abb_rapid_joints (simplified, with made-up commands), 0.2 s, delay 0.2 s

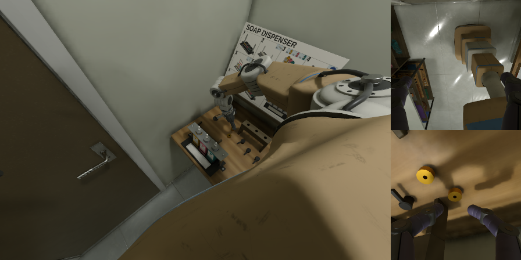R joints 64 39 -115 49 -62 -7 138, 319 -551 906, -21 -35 -92, 86 -50 0, 35, tips 0 -26 146, 0 25 147. L joints 143 21 -121 96 -84 56 -119, 332 229 1364, -18 0 -98, 0 -100 0, 126, tips 0 75 146, 0 -74 147. Torso joints 726. Base. Head -40 55. Camera 71 -48 1584, 44 -37 -82, -64 -77 0
T_ROB_R: MoveAbsJ [64.1,39.5,-115.2,48.9,-62.5,-6.6,137.9], v10, fine, tool0;
T_ROB_R: g_MoveTo 34.6;
T_ROB_R: Set_thumb [0.0,-26.2,146.3];
T_ROB_R: Set_index [0.0,25.0,146.5];
T_ROB_L: MoveAbsJ [142.6,20.7,-121.0,96.1,-84.3,56.2,-118.5], v10, fine, tool0;
T_ROB_L: g_MoveTo 126.1;
T_ROB_L: Set_thumb [0.0,74.6,146.0];
T_ROB_L: Set_index [0.0,-74.0,146.6];
Set_torso [725.7];
Set_base [0.0,0.0,0.0];
Set_head [-40.0,54.9];

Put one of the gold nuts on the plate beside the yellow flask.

T_ROB_R: MoveAbsJ [58.2,34.5,-116.0,37.8,-57.3,-3.4,134.7], v300, fine, tool0;
T_ROB_R: g_MoveTo 35.7;
T_ROB_R: Set_thumb [0.0,-26.7,146.4];
T_ROB_R: Set_index [0.0,25.7,146.6];
Set_base [-0.1,-0.1,0.0];
